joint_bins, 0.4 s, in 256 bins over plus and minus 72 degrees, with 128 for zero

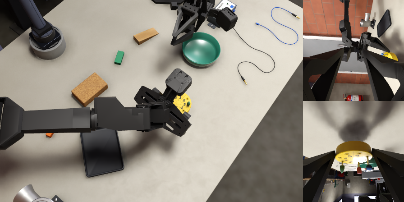R joints 50 58 36 30 59 -54, 427 107 60, -4 63 -77, -100 -7 -1, 65. L joints 20 -2 147 121 70 -61, 328 200 183, 29 -96 0, 0 0 -100, 34. Camera 600 -196 807, -28 33 -90, 70 71 4

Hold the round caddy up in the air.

131 102 168 124 107 140 240 134 132 125 134 126 126 131
